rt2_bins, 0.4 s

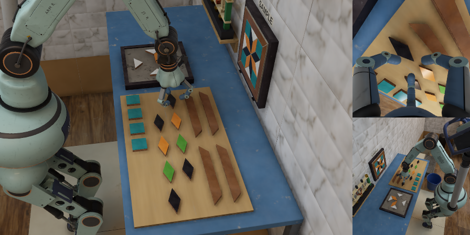R 428 2 48, 9 5 -99, 30 -95 -2, 46, tips 0 -32 133, 27 16 133, -26 15 133. Base. Camera 249 -1085 1003, 13 71 -69, 99 -17 1

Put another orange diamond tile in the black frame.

0 125 80 116 118 126 163 172 128 128 128 128 128 128 128 128 128 128 128 128
